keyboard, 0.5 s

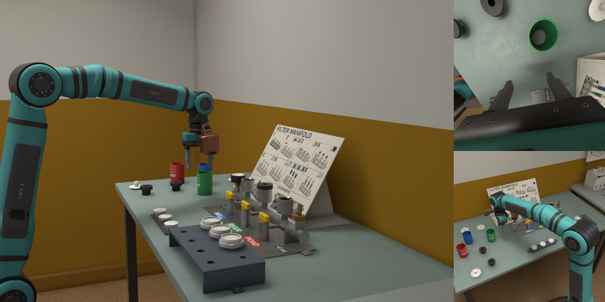R -100 317 1611, 0 100 0, 93 0 36, 68. Camera 439, 0 16 99, 100 0 0

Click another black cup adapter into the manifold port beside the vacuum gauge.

> a66 f25 w90
